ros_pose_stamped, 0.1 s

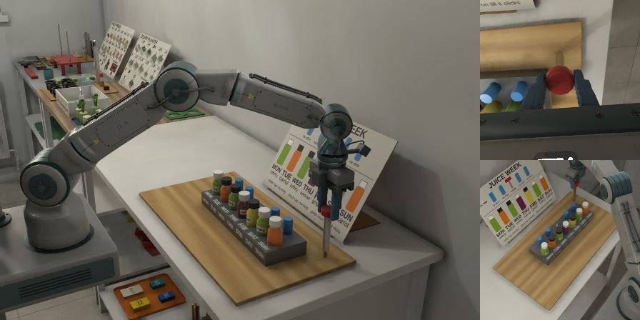R 624 -337 980, 0 0 -100, 1 -100 0, 37. Base. Camera -107 -1207 1576, 45 80 -38, 87 -49 1
pose: {position: {x: 0.6240, y: -0.3374, z: 0.9804}, orientation: {x: 1.000, y: 0.005, z: 0.001, w: 0.002}}
gripper: {position: 0.0366}
base: {forward: 0.0000, left: 0.0000, turn_left: 0.000}

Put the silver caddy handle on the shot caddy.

pose: {position: {x: 0.6171, y: -0.3121, z: 1.0171}, orientation: {x: 1.000, y: 0.030, z: 0.003, w: 0.004}}
gripper: {position: 0.0268}
